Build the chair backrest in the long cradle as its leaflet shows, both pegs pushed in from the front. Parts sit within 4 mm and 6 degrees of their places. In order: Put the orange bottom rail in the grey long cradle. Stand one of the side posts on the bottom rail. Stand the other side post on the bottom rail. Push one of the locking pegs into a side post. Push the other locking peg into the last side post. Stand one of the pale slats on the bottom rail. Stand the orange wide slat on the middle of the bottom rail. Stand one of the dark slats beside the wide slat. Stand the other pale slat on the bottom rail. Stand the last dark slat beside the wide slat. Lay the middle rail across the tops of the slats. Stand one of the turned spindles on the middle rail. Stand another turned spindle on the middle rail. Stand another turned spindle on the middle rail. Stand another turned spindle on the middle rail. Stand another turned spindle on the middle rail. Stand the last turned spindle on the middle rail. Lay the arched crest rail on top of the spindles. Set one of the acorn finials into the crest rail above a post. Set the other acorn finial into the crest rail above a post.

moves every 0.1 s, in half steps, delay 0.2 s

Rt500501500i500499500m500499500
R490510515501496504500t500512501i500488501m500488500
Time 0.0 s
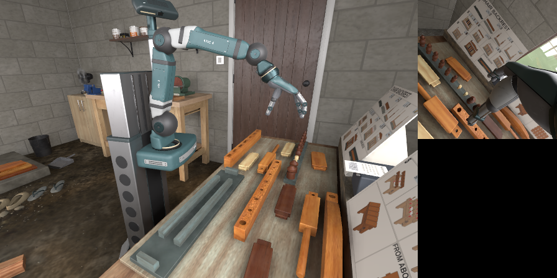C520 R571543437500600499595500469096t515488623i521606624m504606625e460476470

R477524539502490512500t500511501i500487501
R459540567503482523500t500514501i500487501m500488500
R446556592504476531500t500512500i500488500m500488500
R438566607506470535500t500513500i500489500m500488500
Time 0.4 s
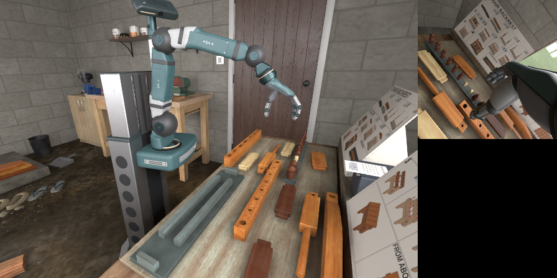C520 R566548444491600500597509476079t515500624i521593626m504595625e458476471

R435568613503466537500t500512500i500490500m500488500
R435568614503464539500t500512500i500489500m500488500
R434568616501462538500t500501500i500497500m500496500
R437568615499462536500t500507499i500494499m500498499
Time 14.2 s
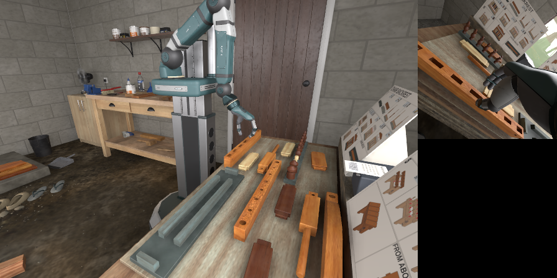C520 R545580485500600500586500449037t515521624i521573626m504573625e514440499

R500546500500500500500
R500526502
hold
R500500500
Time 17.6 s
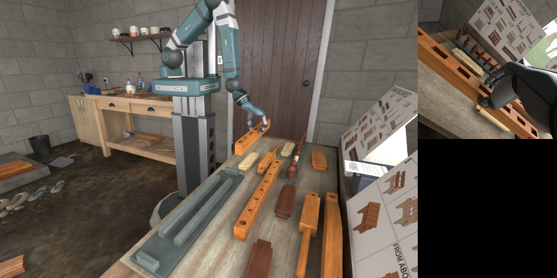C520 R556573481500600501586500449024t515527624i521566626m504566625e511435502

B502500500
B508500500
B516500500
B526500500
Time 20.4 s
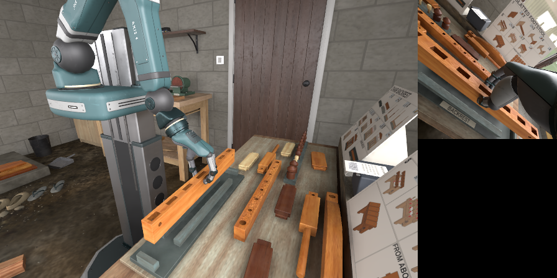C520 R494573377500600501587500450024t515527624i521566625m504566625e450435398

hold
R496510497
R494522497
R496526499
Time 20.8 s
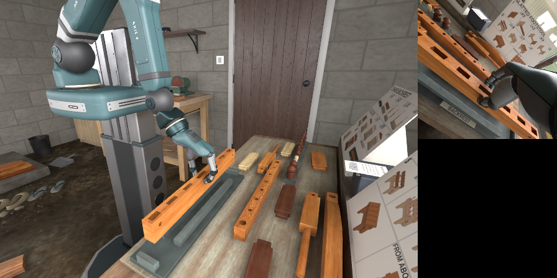C520 R494574377500600501587500450024t515527624i521566625m504566625e450435397

R498524500
hold
R500502500
hold
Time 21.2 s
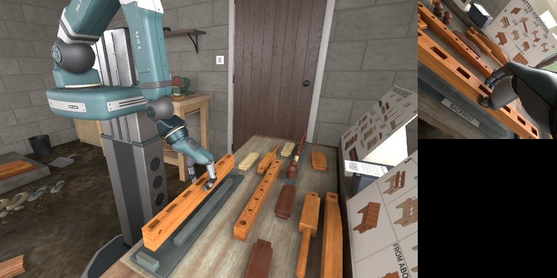C520 R494579377500600501587500450024t515527624i521566625m504566625e453440396

hold
R500506500
R500512500500502498500
R500514502
R498514502
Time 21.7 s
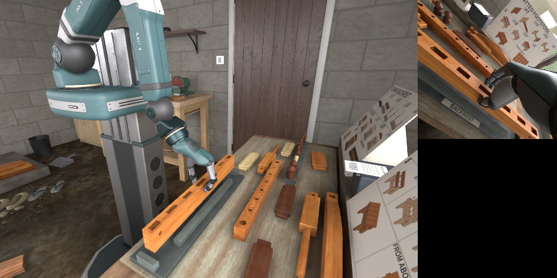C520 R494580377500600501587500450024t515527624i521566625m504566625e454441395

R498512500
R500510500
R500506500
hold
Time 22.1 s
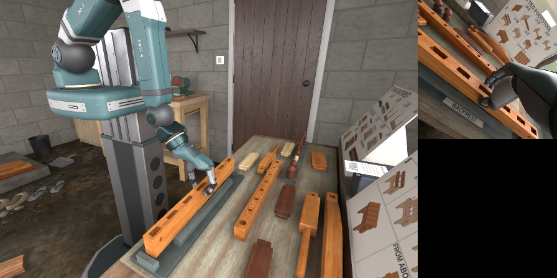C520 R494583377501600501586499449024t515527624i521566625m504566625e455444394

hold
hold
hold
R500510500
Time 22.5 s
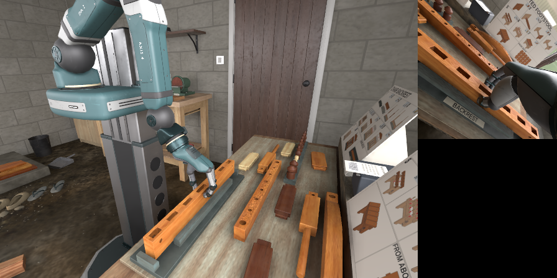C520 R494584377501600501586499449024t515527624i521566625m504566625e456444394

R500522502t501514496i500490497m500496498
R500518502t500505499i500497499m500499499
Rt500499500i500501500m500501500
Rt500497500i500504500m500504500
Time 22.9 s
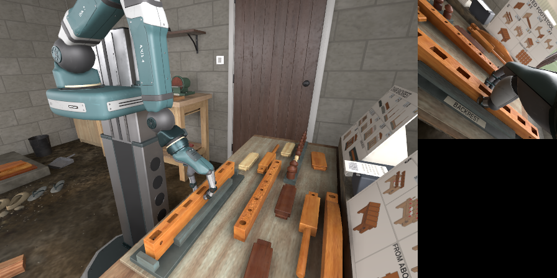C520 R494587377501600501586499449024t515527624i521566625m504566625e457447393

R498502500t500495500i500505500m500505500
Rt500493500i500508500m500507500
Rt500495500i500506500m500505500
Ri500503500
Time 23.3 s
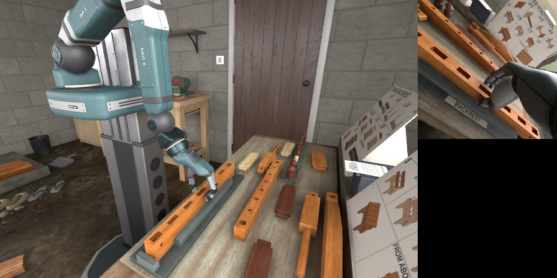C520 R494587377501600501586499449033t515523624i521570625m504571625e457447393

hold
Rt501500500
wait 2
R500472500
R501446496
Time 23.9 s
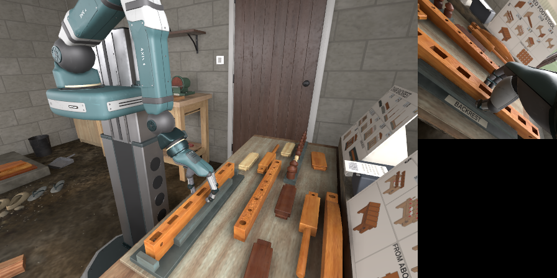C520 R494587377501600501586499449040t515519624i521574626m504575625e457447393

R503434474496500501500
R509442449494500503500t500496500i500504500m500504500
R517474414491502505500
R521506388489502507500
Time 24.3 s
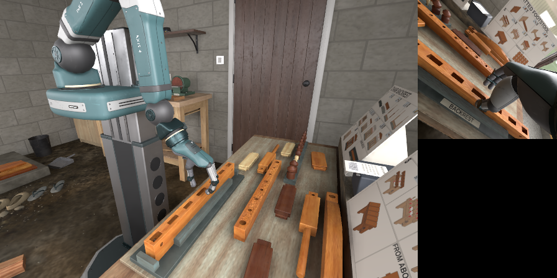C520 R494577373501600499586499449041t515519624i521574626m504575625e450438394

R521522384489500509500
R518522395489498509500
R512516421491498505500
R507510446494498503500
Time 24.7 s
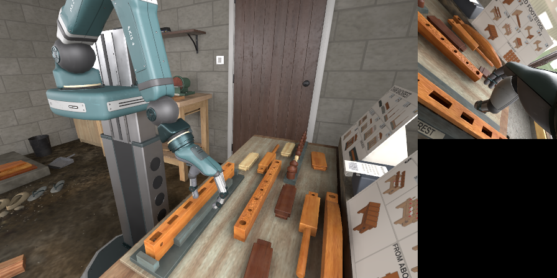C520 R499578351495600492586500449048t515516624i521578626m504578625e449444385

R502504472
hold
hold
hold
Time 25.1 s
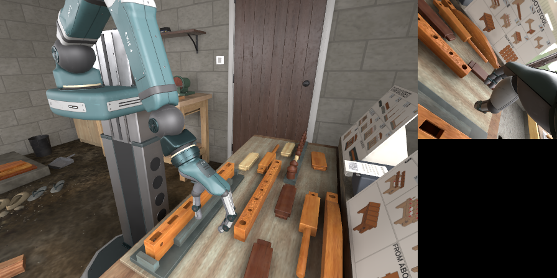C520 R500580341493599488587500450048t515515624i521578626m504578625e449447382

R500500498
hold
B496500500
B488500500
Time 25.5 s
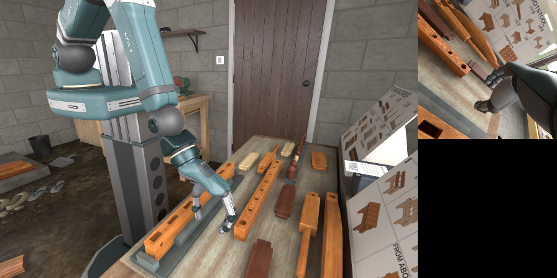C520 R500580341493599488587500450048t515515624i521578626m504578625e449447382

B479500500
B471500500
B463500500
B455500500
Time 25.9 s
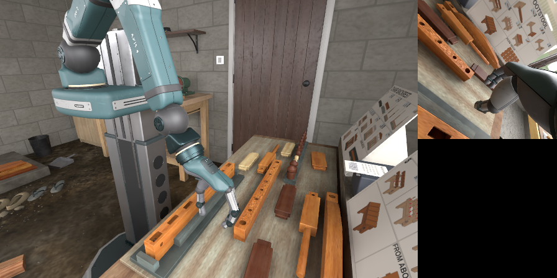C520 R504580348493599488587500450048t515515624i521578626m504578625e453447389

B449500500
B443500500
B438500500
B434500500
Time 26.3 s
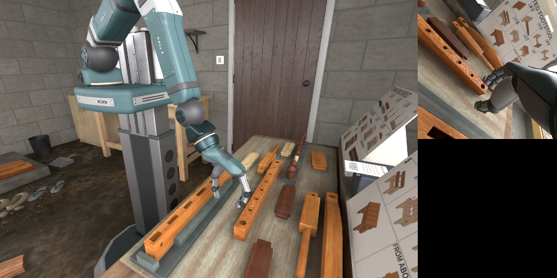C520 R515580366493599488587500450048t515515624i521578626m504578625e464447407

B431500499
B429500499
B428500500
B428500500
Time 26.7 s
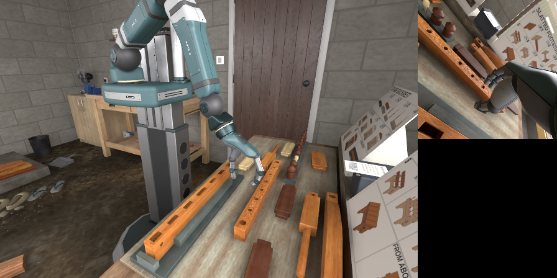C520 R530580391493599488587500450048t515515624i521578626m504578625e478447432

B429500500
B431500500
B435500500
B439500500
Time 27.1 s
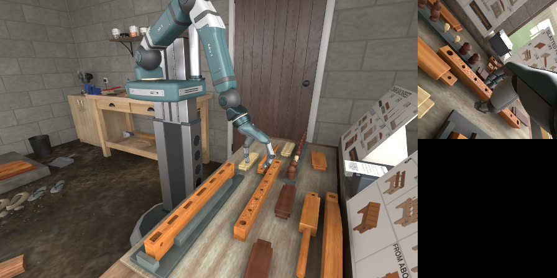C520 R545580417493599488587500450048t515515624i521578626m504578625e494447458

B444500500
B450500500
B457500499
B465500499
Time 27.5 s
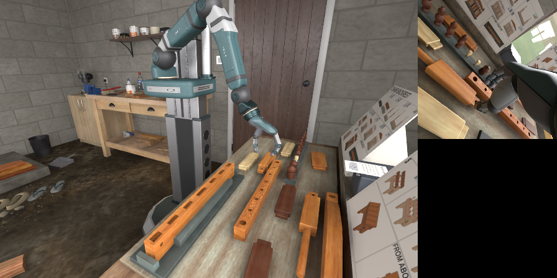C520 R557580438493599488587500450048t515515624i521578626m504578625e506447479

B472500500
B480500500
B489500500
hold
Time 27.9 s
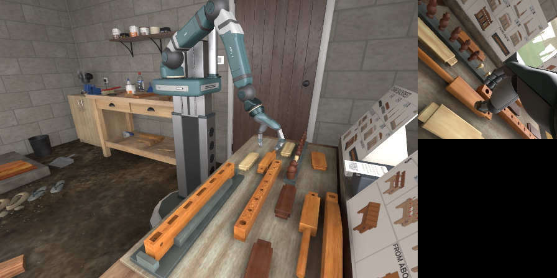C520 R563580449493599488586500450048t515515624i521578626m504578625e512447490

hold
hold
hold
R500518502
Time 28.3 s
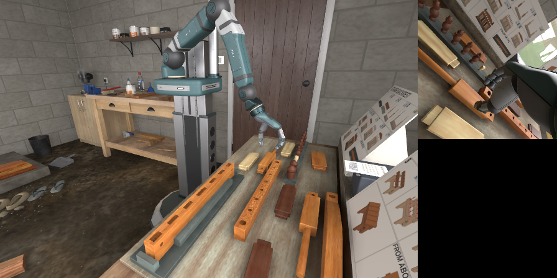C520 R564580449493599488586500450048t515515624i521578626m504578625e512447491

R500534500
R500528500
R500510502
hold
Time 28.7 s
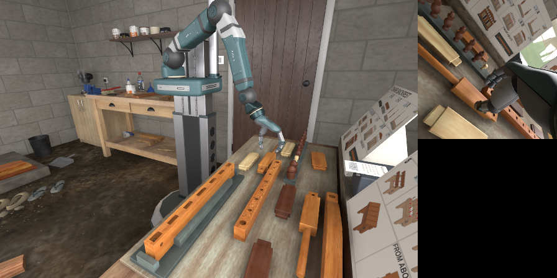C520 R564584449493599488586500450048t515515624i521578626m504578625e514451489

hold
R500524498
R500548498
R498554498
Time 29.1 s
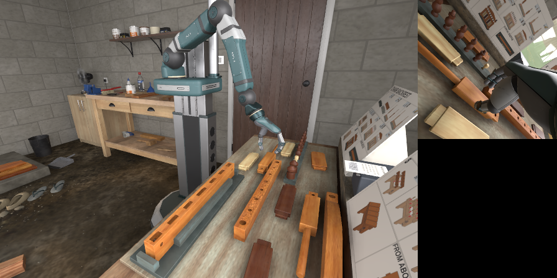C520 R564586450493599488586500450048t515515624i521578626m504578625e515452489

R498546500
R498528502
hold
R500500500
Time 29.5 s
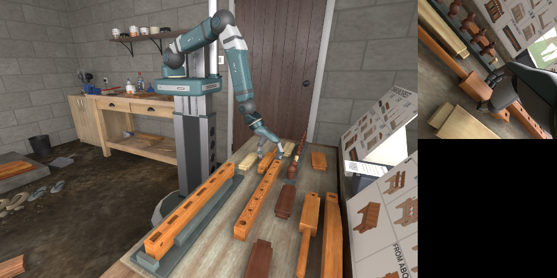C520 R564596449493599488586500450048t515515624i521578626m504578625e517460487

Rt500506500i500495500m500496500
hold
Ri500495500m500496500
Rt500504500i500494500m500496500
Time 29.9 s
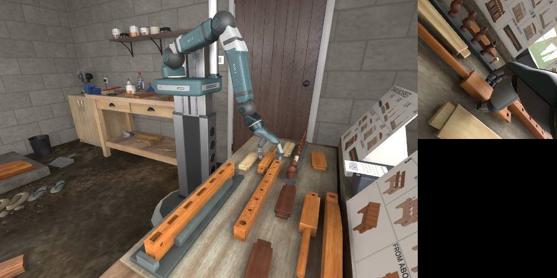C520 R564596449493599488586500450041t515519624i521575626m504576625e517461487

Rt500499500i500499500m500496500
Rm500496500
Rt500504499i500496499m501500500
Rt501512498i500492498m500499499
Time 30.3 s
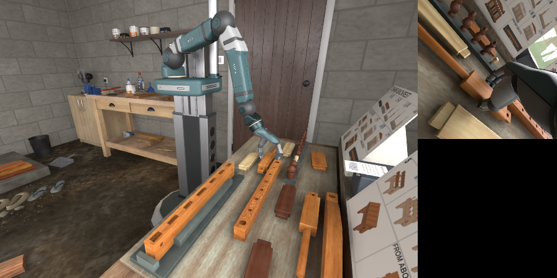C520 R564596449493599488586500450039t515519624i521573626m504572625e517460487

Rt501519496i499488497m500497499
Rt501519496i499488498m500495499
Ri499488497
Rt502518496i500487497
hold
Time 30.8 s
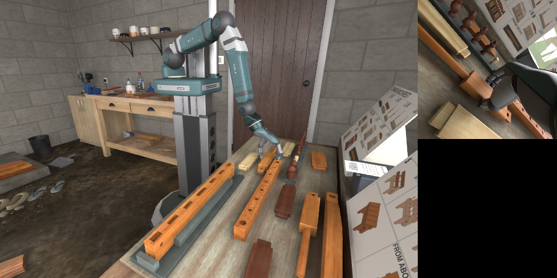C520 R564596449493599488586500450035t515522624i521571625m504572625e517460487

hold
R500472500
R498442498500502498500
R483420490502516488500
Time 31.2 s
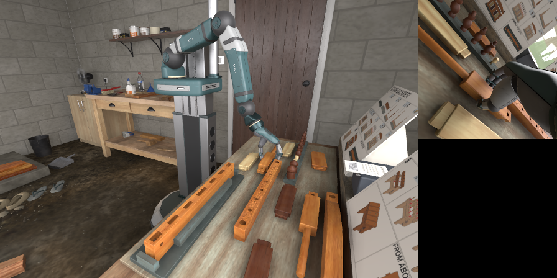C520 R564594449493599488586500450035t515522624i522571625m504572625e517459487

R464416479505534476500
R448424469509550463500
R438436464510558453500
R434444461511558449500
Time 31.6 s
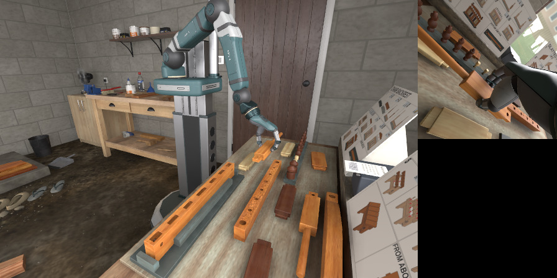C520 R558577446507599492572489432035t515522624i522571625m504572625e509445488

R432446461509556447500
R431448461509554445500
R430452463509552445500
R432458463508548442500
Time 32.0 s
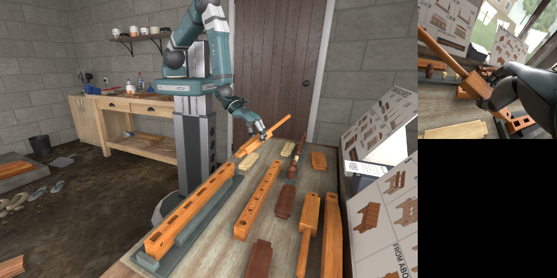C520 R545565438542590488530474408035t515522624i522571625m504572625e500440484

R434462463506546440500
R434466463506542438500
R434470463504540438500
R436474465502536436500
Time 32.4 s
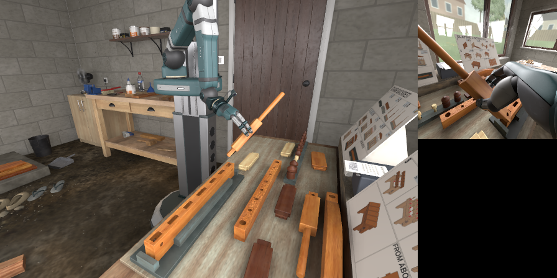C520 R533556429570566474486476404035t515522624i522571625m504572625e493442478

R438478466502532436500
R442482466500526439500
R449492471499522447500t504518496m500495498
R464512481499514464500
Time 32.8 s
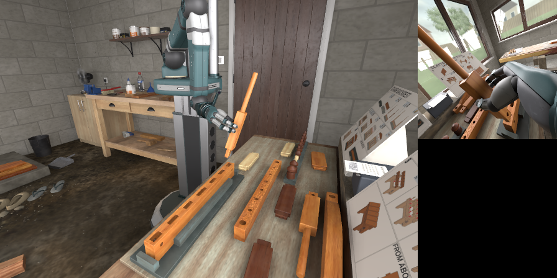C520 R521549421585530456457492410035t515522624i522571625m504572625e488450470

R479528489499508480500
R493524495
hold
R498500500
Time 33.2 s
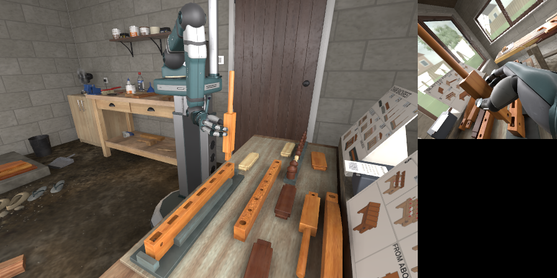C520 R516553418586514451450500413035t516521624i522571625m504572625e487460465

hold
R500502500500500500500
R500512500498500498500
R500520500496500497500
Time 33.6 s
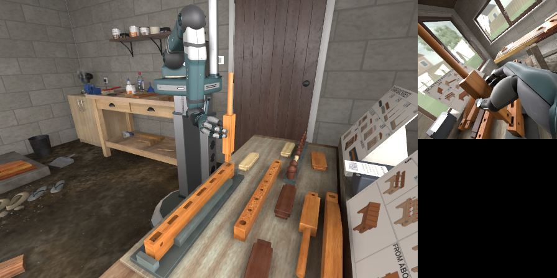C520 R516553418586514450450500413035t516521624i522571625m504572625e487460465

R498522500
R498520500
R500512500
Rt501519496m500496499
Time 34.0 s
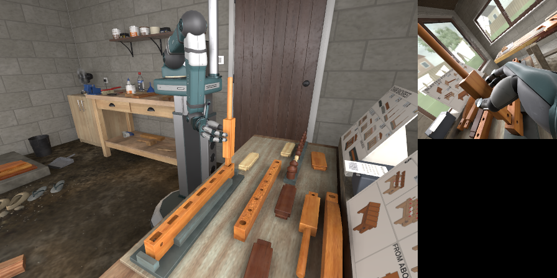C520 R516557418586513450450499413035t516521624i522571625m504572625e488466463

hold
hold
R500514500
R500528500
R500534500
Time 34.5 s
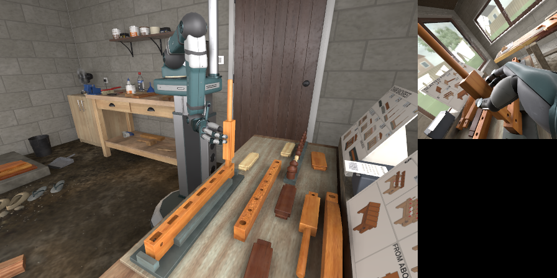C520 R516558418586513450450499413035t516522624i522571625m504572625e488468462

R498532502t501514497i499491498m500497499
R498520502t500505500i500497500m500499500
Rt500499500i500501500m500501500
Rt500497500i500503500m500503500
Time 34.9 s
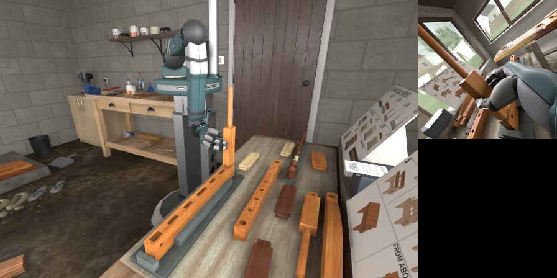C520 R516565418586513450450499413035t516521624i521571625m504572625e488474461

Rt500495500i500505500m500505500
Rt500493500i500508500m500508500
R500500500i500506500m500505500
Rt499497500i500503500
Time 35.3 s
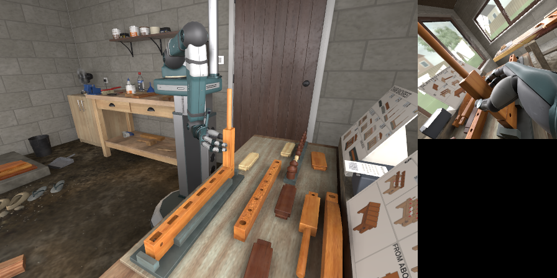C520 R516565418586513450450499413043t516518625i521575626m504576625e488474461

hold
hold
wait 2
R480488514500504500500
R460476525500506500500
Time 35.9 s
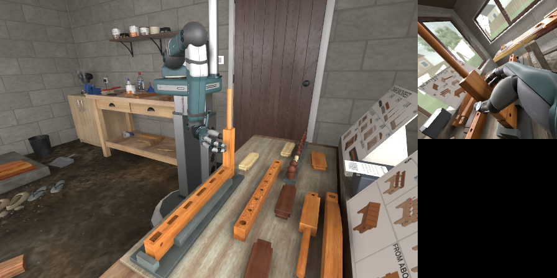C520 R516565418586513450450499413052t515513625i521580626m504580625e488474461

R458470527498506500500
R467472520498506500500
R483482510
hold
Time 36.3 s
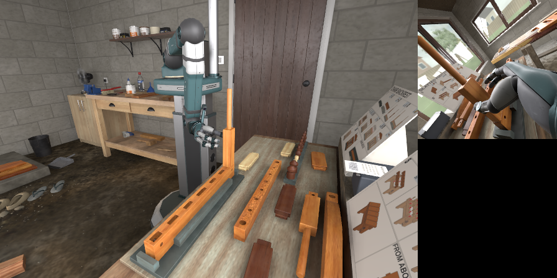C520 R509560423584513447447498415052t515513625i521580626m504580625e485470461

R500500500500500500500
R500500500
hold
Rt500498500i499504500m500495499
Rt500490501i497512501m500483489
Rt500481500i495519500m501469471
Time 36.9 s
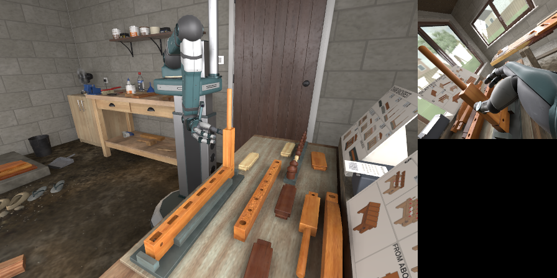C520 R507559423583513446446498416052t515513625i521580626m504580625e484469461

Rt500479499i495518499m502469457
Rt500483497i496514497m502483464
Rt500491498m501494478
hold
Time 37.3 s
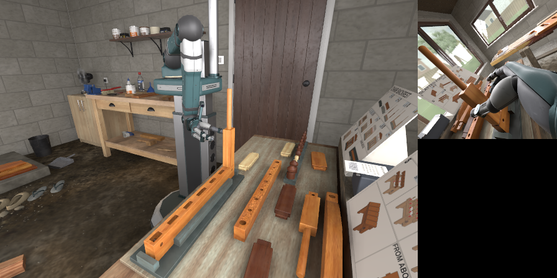C520 R507559423583513446446498416065t515494625i517600626m505546590e484469461

Ri500503499m500499496
hold
R500498502502500502500t500505502i500494501
R505490509506498513500t500512501i500488501
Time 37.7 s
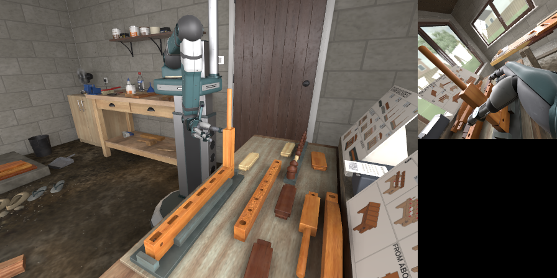C520 R507559423583513446446498416071t515488623i515603625m506544575e484469461

R512480520512494528500i500487501
R518470531519488543500t500512500
R523462537523482555500i500493499
R527458542526474560500t500505499i500490500
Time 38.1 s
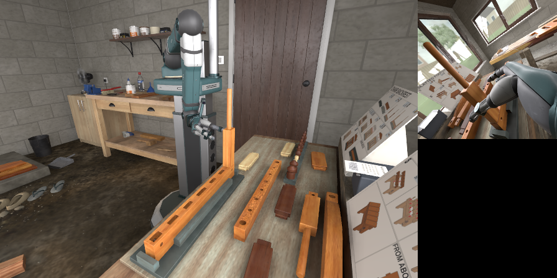C520 R509557426582528450449497414054t515499626i515591626m506544575e484456465

R529460542528470560500t500510500i500489500
R531462540526464560500t500512500i500488500
R534466535525460558500i500489500
R548478516519454557500t500509500i500494500
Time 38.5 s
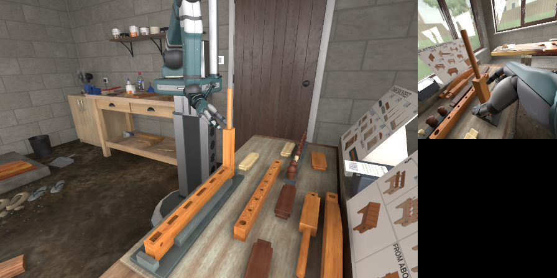C520 R514550435569568474468495405039t515508625i515580626m506544575e481427485

R566494492511446554500t500509500i500496500
R584516461498444548500t500503500i500494499m500500499
R597536436487444539500t501502500i500498500m500500499
R599548422480450532500t500504499i500495499
